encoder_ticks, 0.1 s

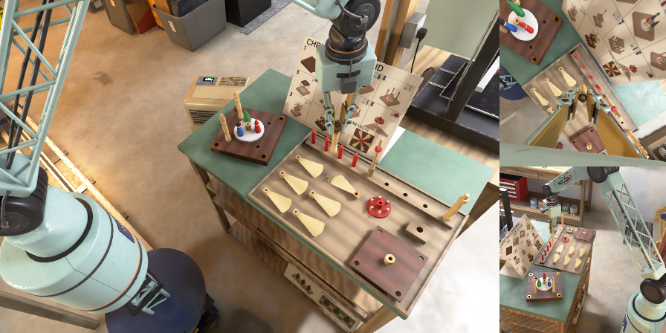R joints 31 39 90 -1 51 -76, 751 -438 229, 0 -2 -100, 71 -70 1, 19. Torso joints 173. Base. Camera 194 -720 903, 36 47 -81, 66 -74 -13
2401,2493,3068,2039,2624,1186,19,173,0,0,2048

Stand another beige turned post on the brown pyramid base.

2364,2477,3102,2049,2612,1217,9,173,0,0,2048
